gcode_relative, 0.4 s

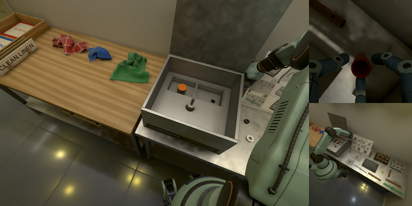R 524 -366 97, 34 6 -94, -33 -93 -17, 43, tips 0 -29 147, 25 15 146, -26 15 146. Base. Head -8 58. Camera 40 200 736, 52 -7 -85, -14 -99 0

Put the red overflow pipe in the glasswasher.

G91 G1 X-0.1 Y0.1 Z-2.5 A-0.3 B-0.2 C-0.2 S39.0
M100 (thumb) 0.0 6.1 0.0
M100 (index) -5.6 -3.3 0.0
M100 (middle) 5.1 -3.1 0.0
